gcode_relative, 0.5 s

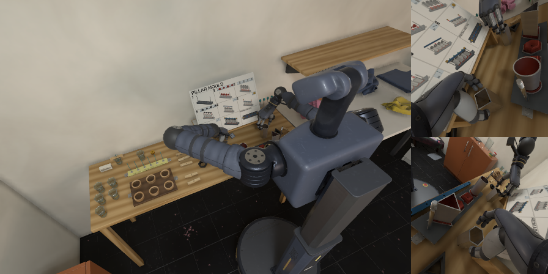R 554 -172 97, 0 0 -100, -18 98 0, 55, tips 15 11 124, 24 82 125, 7 82 125, -9 40 66, -21 39 60. L 541 126 98, 0 0 -100, -70 71 0, 55, tips 15 -12 124, 24 -82 125, 6 -82 125, -10 -40 66, -21 -39 59. Base. Camera -286 486 1097, 66 -20 -72, -37 -93 -8

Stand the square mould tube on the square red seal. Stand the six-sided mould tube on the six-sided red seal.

T1 G91 G1 X0.0 Y0.2 Z-17.3 A-0.5 B-0.1 C0.0 S55.8
T2 G91 G1 X0.2 Y-0.1 Z-17.5 A0.0 B0.0 C0.0 S55.0
